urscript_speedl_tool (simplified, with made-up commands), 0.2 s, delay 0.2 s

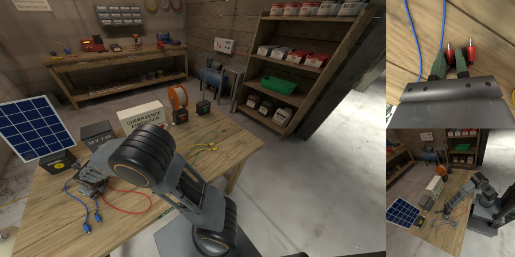R -430 582 254, -40 90 14, 32 0 95, 22. Base. Camera 601, 0 66 75, 100 0 0

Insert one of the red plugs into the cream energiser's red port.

speedl(in_tool([0.000, 0.000, 0.000, 0.00, 0.00, 0.00]), a=5)
rq_move(255)
set_base([0.000, 0.000, 0.00])
